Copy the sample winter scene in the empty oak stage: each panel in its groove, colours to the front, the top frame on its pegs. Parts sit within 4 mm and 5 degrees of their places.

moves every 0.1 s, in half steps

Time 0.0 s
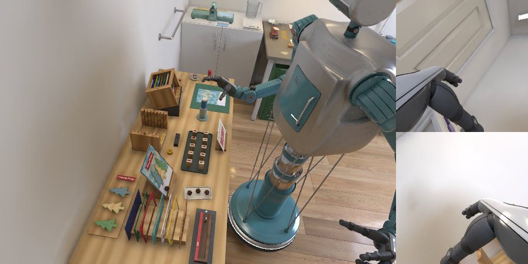C544 R531667493435488425435459564096t515488623i521606624m504606625e641668537 L615654320402490519514535593096t515512623i521394624m504394625e696649392

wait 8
B501501501
B504504510
B509509525
B516515540
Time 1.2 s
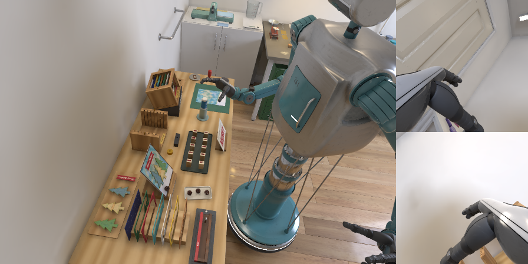C544 R528667488437487423433459561096t515488623i521606624m504606625e637668535 L618654317402490515511535593096t515512623i521394624m504394625e697649392

B521520552
B524523562
B525525567
B525526567
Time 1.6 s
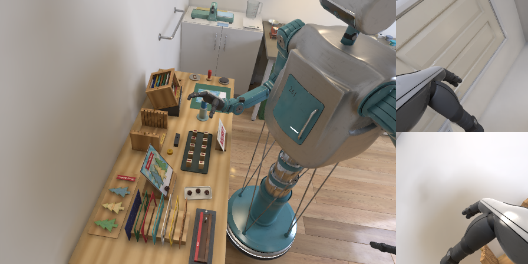C544 R516667455452487413422459548096t515488623i521606624m504606625e614668522 L635654303401490497494535594096t515512623i521394624m504394625e700649392

B524524563
B521521555
B517516543
B511511529
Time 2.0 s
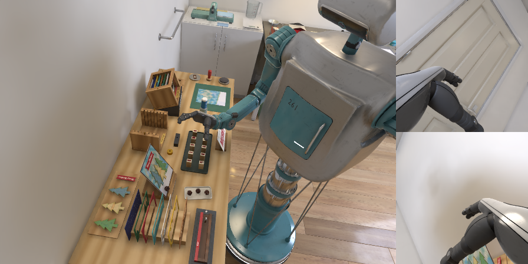C544 R510667422468488406415459534096t515488623i521606624m504606625e596668505 L654654294402490480478534591096t515512623i521394624m504394625e702649392

B505505513
hold
hold
hold
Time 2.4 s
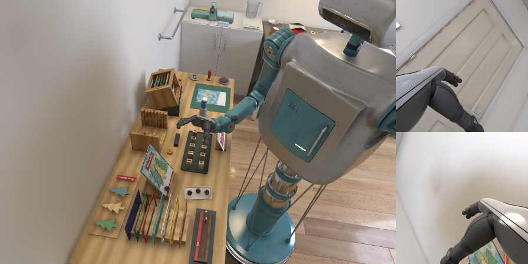C544 R510667419470488405415459532096t515488623i521606624m504606625e594668503 L657654293403490478476535591096t515512623i521394624m504394625e703649392

hold
hold
hold
hold
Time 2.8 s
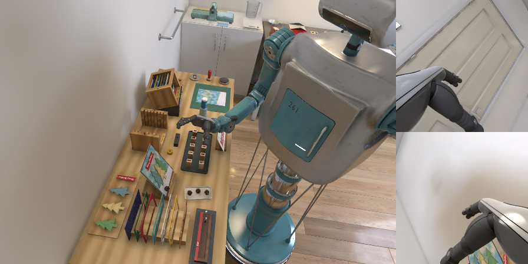C544 R510667418470488405415459532096t515488623i521606624m504606625e594668503 L657654293403490478476535591096t515512623i521394624m504394625e703649392

hold
hold
hold
hold
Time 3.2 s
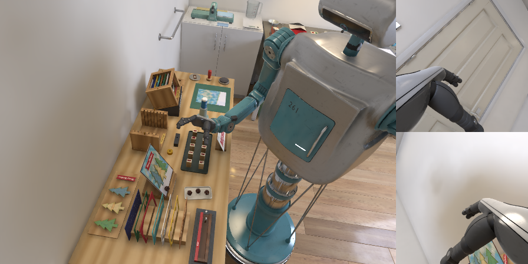C544 R510667418470488405415459532096t515488623i521606624m504606625e594668503 L657654293403490478476535591096t515512623i521394624m504394625e703649392

hold
R498498491500498500500
R496496477501494499500
R496494460503490497500
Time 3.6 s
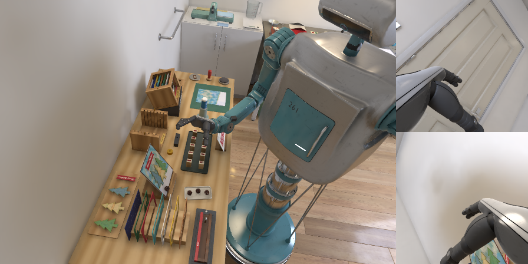C544 R510666416472488405414459530096t515488623i521606624m504606625e592669502 L657654293403490478476535591096t515512623i521394624m504394625e703649392

R495490443504486496500
R494486427506482495500
R496482415509478495500
R499478404513474496500
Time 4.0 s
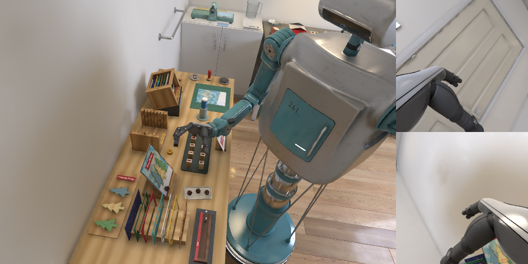C544 R509664404482492402410461520096t515488623i521606624m504606625e584671497 L657654293403490478476535591096t515512623i521394624m504394625e703649392

R504472394516472497500
R507470389520470498500
R515466387525468501500
R517466390531468504500
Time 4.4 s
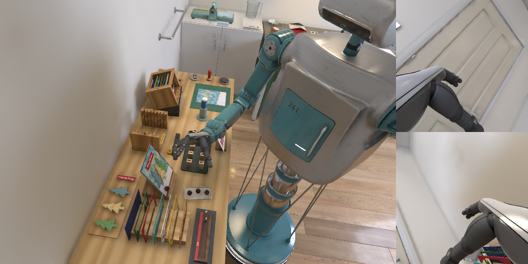C544 R512658378505507400408461492096t515488623i521606624m504606625e569672488 L657654293403490478476535591096t515512623i521394624m504394625e703649392

R523466396535470506500e409482447
R523470406539474511500e407472447
R520472418543478515500e407464447
R515474433546484518500e407454447
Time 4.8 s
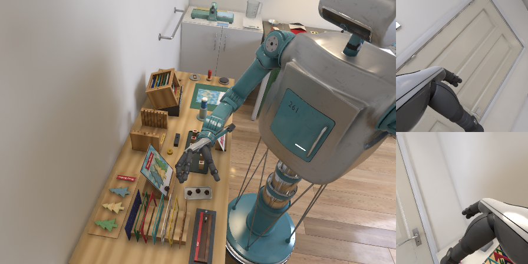C544 R517653358522534409415461465096t515488623i521606624m504606625e550667476 L657654293403490478476535591096t515512623i521394624m504394625e703649392

R507478448548490521500e409444450
R498478464551496524500e412436453
R487478479550500525500e420428456
R475474493547506528500e427424461
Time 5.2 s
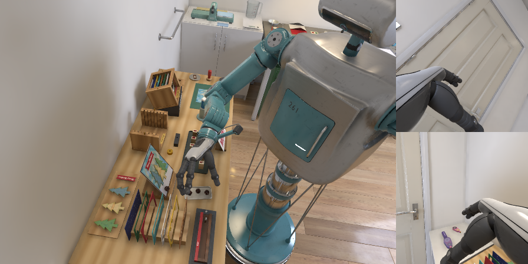C544 R516649350517567428423464448096t515488623i521606624m504606625e532654466 L657654293403490478476535591096t515512623i521394624m504394625e703649392

R466472507545512529500e435422467
R459468518542518529500e444422470
R455462524537522529500e452422473
R452458530533524527500e460424479
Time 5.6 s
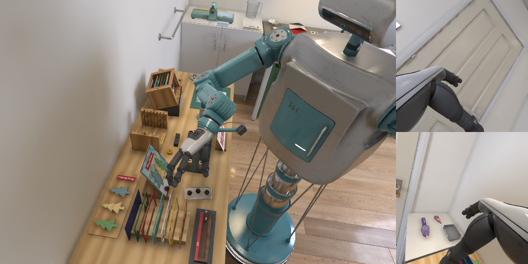C544 R507644354493587451424464446096t515488623i521606624m504606625e520638460 L657654293403490478476535591096t515512623i521394624m504394625e703649392

R453456534528524526500e467428484
R458456535524524524500e474436486
R464458535522522521500e479444489
R471462531516520518500e485452492
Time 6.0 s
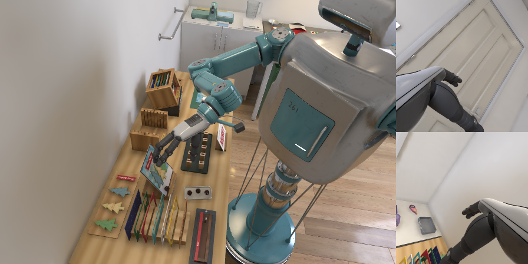C544 R497635363471591470422459453096t515488623i521606624m504606625e514624457 L657654293403490478476535591096t515512623i521394624m504394625e703649392

R477468526512516513500e489462494
R485476519508512509500e493472495
R489486512505508506500
hold
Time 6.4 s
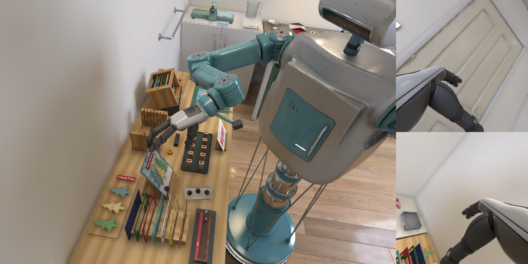C544 R493629367462590479421456458096t515488623i521606624m504606625e513618456 L657654293403490478476535591096t515512623i521394624m504394625e703648392

hold
hold
R500498500
hold
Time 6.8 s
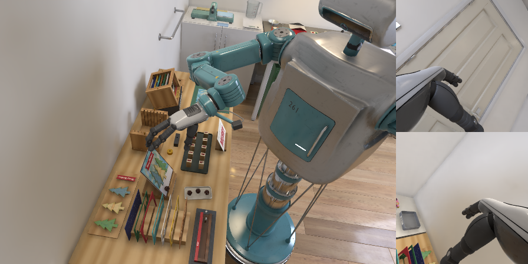C544 R493629367461590479421456458096t515488623i521606624m504606625e513618456 L657654293403490478476535591096t515512623i521394624m504394625e703648392

hold
hold
R500504500 L500502500
R499512499e504530496 L500510500e510502496
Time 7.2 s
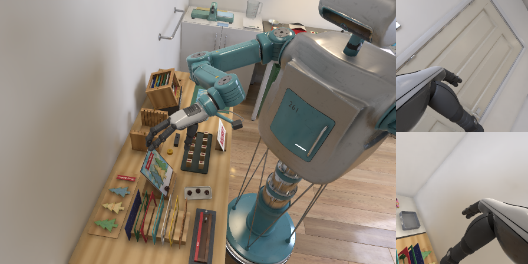C544 R493629367461590479421456458096t515488623i521606624m504606625e513618456 L657654293403490478476535591096t515512623i521394624m504394625e703649392

R499524499e509556489 L500522500e515506492
R499536499e509572486 L499534499e515514492
R500544500500500500500e509578489 L499544499e510522491
R500554500e512584489 L500554500e506530489
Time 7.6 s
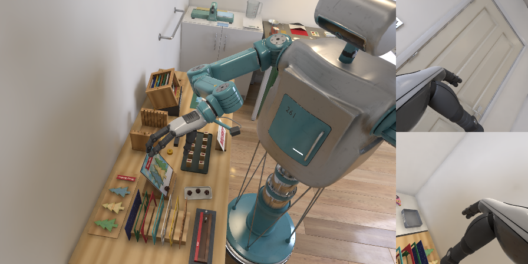C544 R493636367462590479421456457096t515488623i521606624m504606625e514632454 L657661293403490478476535591096t515512623i521394624m504394625e705651390

R500552500e509576489 L500552500e505530490
R499546499e505568490 L500544500e505530493
R499544499e503564489 L500542500e503530495
R500544500e503562489 L500542500e502530496
